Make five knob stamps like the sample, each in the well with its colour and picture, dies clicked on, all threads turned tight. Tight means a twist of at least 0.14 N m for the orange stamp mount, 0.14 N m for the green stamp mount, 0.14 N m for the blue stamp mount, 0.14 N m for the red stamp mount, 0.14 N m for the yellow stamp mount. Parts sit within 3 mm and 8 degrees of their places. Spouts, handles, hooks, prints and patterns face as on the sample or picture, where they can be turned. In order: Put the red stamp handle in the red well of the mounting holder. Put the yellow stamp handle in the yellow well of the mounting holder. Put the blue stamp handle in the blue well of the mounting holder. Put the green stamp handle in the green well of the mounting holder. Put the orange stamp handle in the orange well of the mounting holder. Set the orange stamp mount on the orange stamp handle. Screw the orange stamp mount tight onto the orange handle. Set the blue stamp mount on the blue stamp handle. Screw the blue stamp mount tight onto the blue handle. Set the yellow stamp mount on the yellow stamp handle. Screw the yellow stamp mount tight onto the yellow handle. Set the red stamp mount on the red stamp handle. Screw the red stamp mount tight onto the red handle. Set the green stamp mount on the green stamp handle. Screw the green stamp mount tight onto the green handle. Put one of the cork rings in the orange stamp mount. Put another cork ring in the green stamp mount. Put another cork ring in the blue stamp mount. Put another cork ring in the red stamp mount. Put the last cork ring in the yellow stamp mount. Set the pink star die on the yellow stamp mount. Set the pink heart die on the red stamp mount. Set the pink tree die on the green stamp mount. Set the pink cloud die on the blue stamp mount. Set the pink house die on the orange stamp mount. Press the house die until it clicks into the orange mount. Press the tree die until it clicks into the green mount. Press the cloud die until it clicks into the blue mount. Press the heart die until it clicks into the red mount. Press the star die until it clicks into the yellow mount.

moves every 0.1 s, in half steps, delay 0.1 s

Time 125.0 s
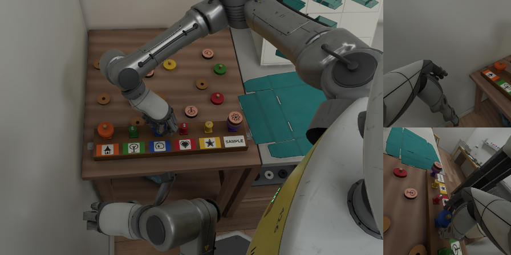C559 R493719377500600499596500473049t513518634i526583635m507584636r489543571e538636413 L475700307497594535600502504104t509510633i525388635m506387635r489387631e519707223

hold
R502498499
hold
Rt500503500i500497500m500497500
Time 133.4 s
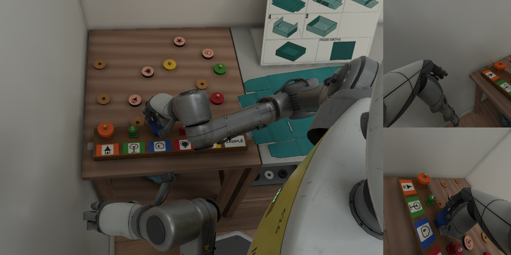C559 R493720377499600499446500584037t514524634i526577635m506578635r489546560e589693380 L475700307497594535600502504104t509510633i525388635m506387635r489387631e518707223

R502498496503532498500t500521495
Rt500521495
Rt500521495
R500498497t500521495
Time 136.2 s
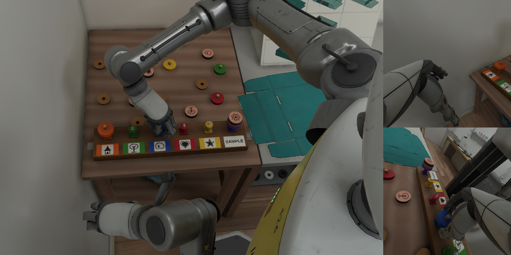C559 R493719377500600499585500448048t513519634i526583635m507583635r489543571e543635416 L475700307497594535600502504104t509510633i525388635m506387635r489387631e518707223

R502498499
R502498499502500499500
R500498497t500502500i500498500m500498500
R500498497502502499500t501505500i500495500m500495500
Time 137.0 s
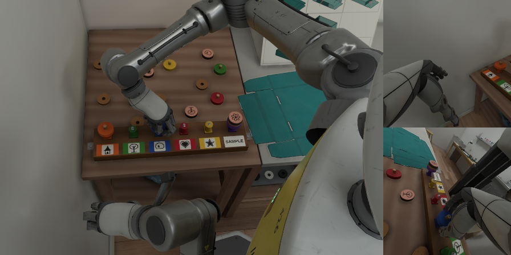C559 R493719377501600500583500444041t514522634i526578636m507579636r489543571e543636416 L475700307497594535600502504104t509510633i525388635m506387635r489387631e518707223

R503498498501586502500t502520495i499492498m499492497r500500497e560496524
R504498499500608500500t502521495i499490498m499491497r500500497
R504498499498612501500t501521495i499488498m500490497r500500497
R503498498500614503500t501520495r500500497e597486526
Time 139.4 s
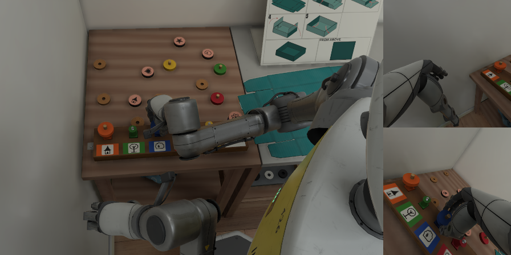C559 R493720377500600500458500591037t514524634i526578635m507577635r489547560e585695376 L475700307497594535600502504104t509510633i525388635m506387635r489387631e518707223

R500498497502498499500t500510498i499495499m500496499
R502498499502494499500t500499500i499500500m500499500
R502498499500466500500i500501500m500501500
R502498499500424500500
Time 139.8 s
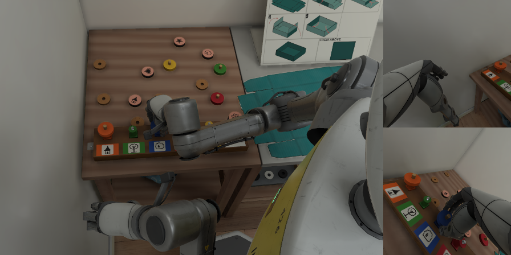C559 R493720377500600501454500589040t514522634i525579635m507578635r489547560e585695377 L475700307497594535600502504104t509510633i525388635m506387635r489387631e518707223

R504498499498396501500t500500499i500501500m500501500e577412610
R504496499498386501500t500499500i500501500m500501500
R503496498498382501500t499497500i500504500m500504500
R500496497498382501500i500503500
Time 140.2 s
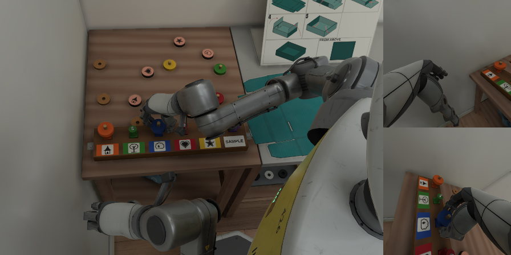C559 R493720377501600502404500526044t514520634i526581635m507581635r489547560e600673401 L475700307497594535600502504104t509510633i525388635m506387635r489387631e518707223

R503498498497382500500m500502500r500499502
R502496499496384501500r500498505
R502494503496390501500r500499506
R501494504497398500500r500499506
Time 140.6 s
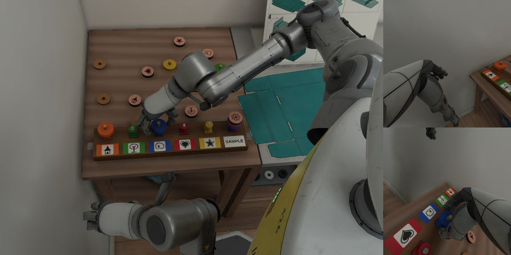C559 R493720376500600501410501455048t513519634i526583635m507583635r489545563e596651416 L475700307497594535600502504104t509510633i525388635m506387635r489387631e518707223

R499494506497402500500r500499505
R498494501497400500500m500501500r500498504
R500492497498396497500r500499503
R499492493498388497500
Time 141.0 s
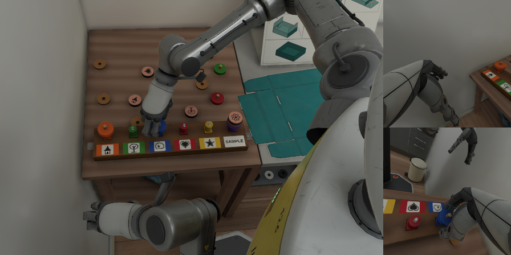C559 R494720378499600501461501408048t513519634i526583635m507583635r489544570e578630424 L475700307497594535600502504104t509510633i525388635m506387635r489387631e518707223

R498494494498384497500r500500501
R496496495499382498500
R498496497500384497500
R499496496502384496500e396506465
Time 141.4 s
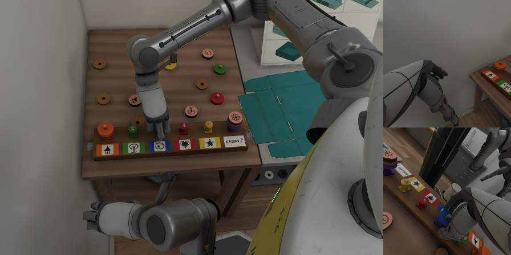C559 R493720378499600500540500409049t513519634i526583635m507584635r489544571e559634421 L475700307497594535600502504104t509510633i525388635m506387635r489387631e518707223

R499496496503390498500
R498496497502428499500
R500498497502470499500
R502498499502494499500
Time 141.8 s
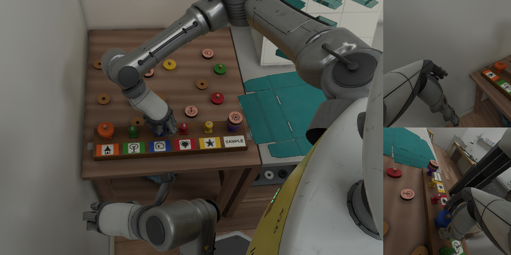C559 R493720377500600500586500449049t513519634i526583635m507584635r489544571e543635416 L475700306497594535600502504104t509510633i525388635m506387635r489387631e519707223

R502498499
Rt500502500i500498500m500498500
R500498497500504500500t501505500i500495500m500495500
R500498497500506500500i500495500
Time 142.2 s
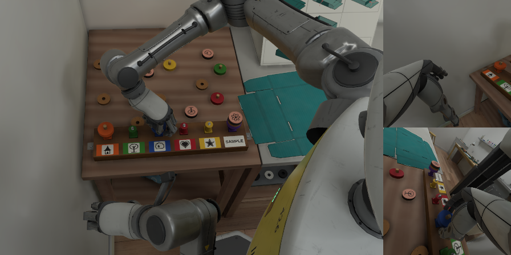C559 R493720377500600500586500449047t513519634i526582635m507583635r489544571e542635415 L475700307497594535600502504104t509510633i525388635m506387635r489387631e519707223

R502498499500508500500t501504500i500495500m500495500
R502498499500514500500t499500500i500499500m500499500
R502498499500548500500t500508499i499496499m500497499r500500499
R503498498500586500500t501517496i499492498m500493497r500500497e557496524
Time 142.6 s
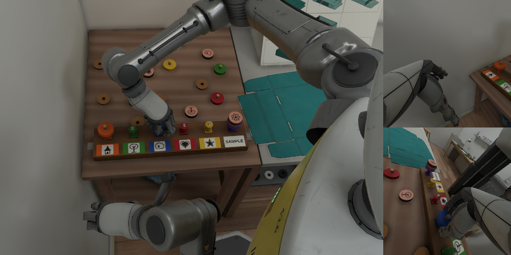C559 R493720377500600500581500441041t514521634i526578636m507579635r489544571e543635416 L475700307497594535600502504104t509510633i525388635m506387635r489387631e519707223

R504498499500608500500t502522495i499490498m500491497
R504496499500612500500t501520495i499490498r500500497
R503498498498612501500t501521495i498488497m500490497r500500497
R503498498500612503500t501520495r500500497e596482521
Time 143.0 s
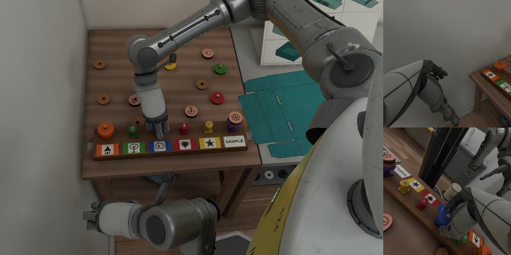C559 R493720378501600500520500402038t514524634i526578635m507578635r489544568e558634421 L475700307497594535600502504104t509510633i525388635m506387635r489387631e518707223

R503498498501610502500t501520495r500500497
R503498498501606502500t501521495r500501497
R502498496500600503500t501521495r500501497e590520498
R502498493498598504500t501521495i499488498r500501497e600564482
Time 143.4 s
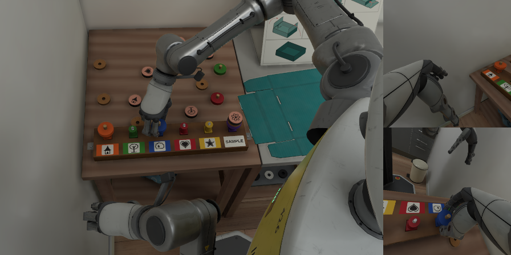C559 R493720378502600501446502416037t514524634i526578635m507578635r489544564e576630424 L475700306497594535600502504104t509510633i525388635m506387635r489387631e518707223

R504498492500600503500t501521495
R504498492501606504500t501521495m499490498r500501498
R501498494502612503500t501521495
R499498496502614503500t501521495r500502499
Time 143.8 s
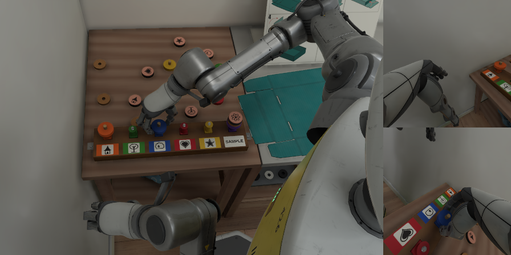C559 R494720377501600499404501472037t514524634i526577635m507578635r489545561e595647418 L475700307497594535600502504104t509510633i525388635m506387635r489387631e518707223

R499498496502614503500t501521495
R500498497502616503500t501521495
R500498497503614500500t501521495
R499500496503614500500t501521495
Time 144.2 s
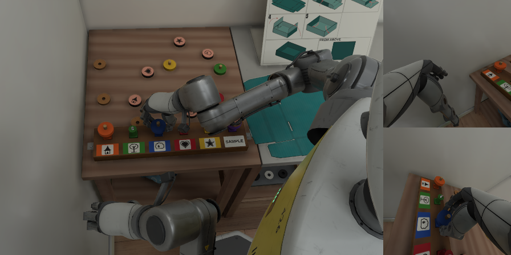C559 R493720377499600499413500550037t514524634i526577636m506577635r489547560e599676398 L475700307497594535600502504104t509510633i525388635m506387635r489387631e518707223

R499498496504596499500t501521495
R501498494503564498500t501521495m500491497
R499498496503534498500t501521495
R500498497502514499500t501521495e481506489
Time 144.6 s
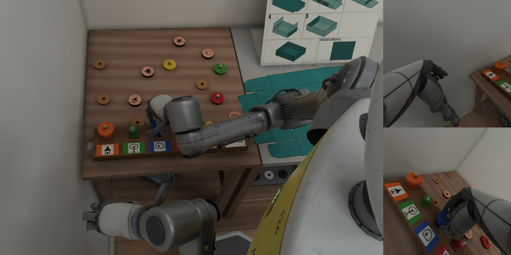C559 R493720377499600500455500589037t514524634i526577636m506577635r489547560e587694378 L475700307497594535600502504104t509510633i525388635m506387635r489387631e518707223

Rt501521495
Rt501521495
Rt501521495
Rt500516496i499492498m500493498
R500498497500498500500t500505499i500497499m500498499
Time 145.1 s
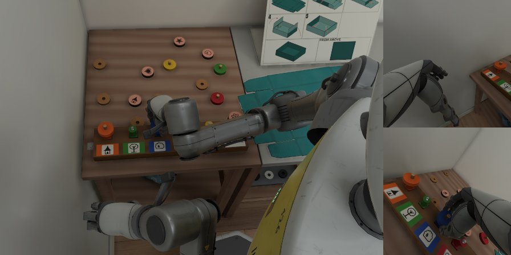C559 R493720377500600500458500591037t514524634i526577636m506577635r489547560e585695377 L475700307497594535600502504104t509510633i525388635m506387635r489387631e518707223

R500498497500488500500t500499500i500501500m500501500
R502498499500452500500
R502498499500414500500i500501500m500501500e566434590
R504498499500394500500t500499500i500501500m500501500
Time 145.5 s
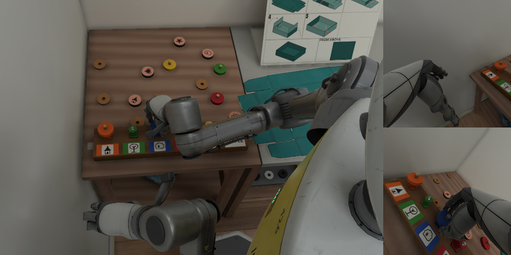C559 R493720377500600500446500584041t514522634i526579636m506579635r489547560e588692381 L475700306497594535600502504104t509510633i525388635m506387635r489387631e518707223

R504498499498390501500t500498500i500503500m500503500e562386614
R504496499498388501500t499496500i500504500m500504500
R502496499498388501500i500504500r500499502
R500496497496388501500t500498500r500498505
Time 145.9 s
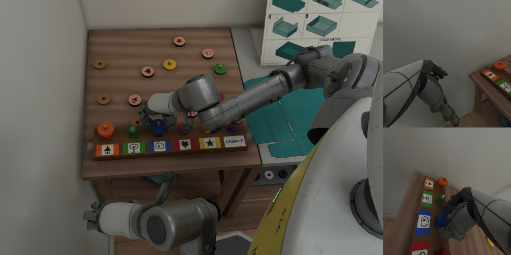C559 R493720377501600502401500513047t513519634i526582636m506583635r489547560e600664408 L475700307497594535600502504104t509510633i525388635m506387635r489387631e518707223

R502496499496390501500r500499506
R502494503496398501500i499500500r500499506
R501494504497406500500r500499505
R499494506499408498500r500498504e405408532
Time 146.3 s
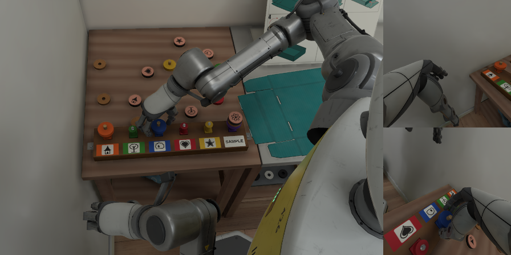C559 R494720377500600501419500441050t513518634i526584635m506584635r489545567e587636423 L475700307497594535600502504104t509510633i525388635m506387635r489387631e518707223

R498494501499406498500r500499503
R500494497497402500500
R499494496496396498500r500500501
R499494496498390497500
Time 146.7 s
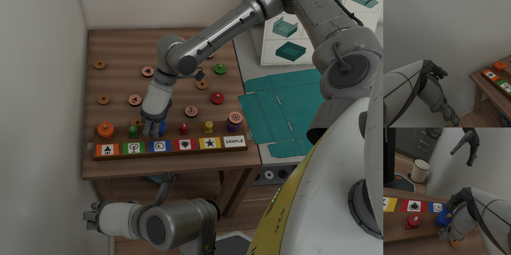C559 R494720378499600501465501406050t513518634i525584635m506584635r489544571e574630424 L475700307497594535600502504104t509510633i525388635m506387635r489387631e518707223

R498494494500388497500e395516476
R496496495500388497500
R498496497500388497500
R499496496502404499500e416504472
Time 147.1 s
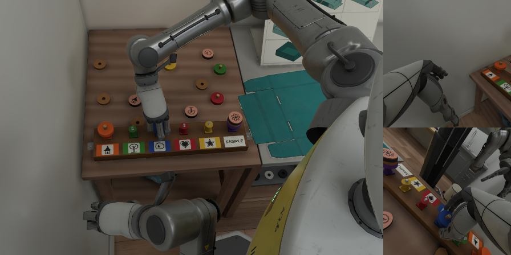C559 R493720378499600500541500409050t513518634i525584635m506584635r489544571e555633420 L475700307497594535600502504104t509510633i525388635m506387635r489387631e519707223

R500496497503446498500
hold
R502498499502498499500
hold
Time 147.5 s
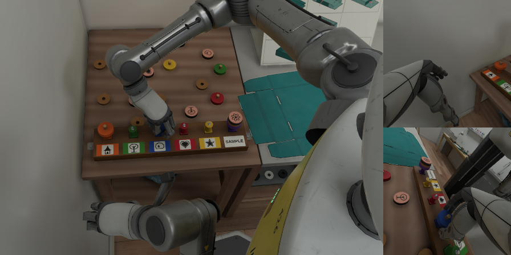C559 R493720377500600500576500435050t513518634i525584635m506584635r489544571e545634417 L475700307497594535600502504104t509510633i525388635m506387635r489387631e518707223

Rt500503500i500497500m500497500
R500498497500504500500t501505500i500495500m500495500
R500498497500506500500i500495500
R502498499500508500500t501504500i500495500m500495500
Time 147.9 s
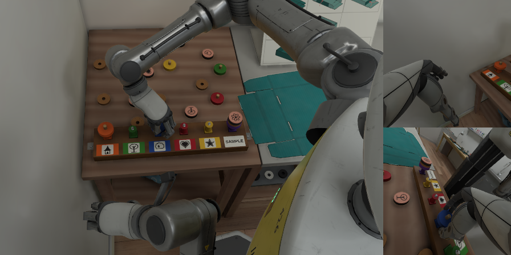C559 R493720377500600500575500434045t514520634i525581635m506581635r489544571e545634417 L475700307497594535600502504104t509510633i525388635m506387635r489387631e518707223

R502498499500522500500t500501500i500499500m500499500
R502498499500558500500t501512498i500494499m500495498r500500498
R503498498500590500500t502523495i499490498m500490497r500500497
R503498498501604502500t502528492i499486497m500487496r500500497e585488527
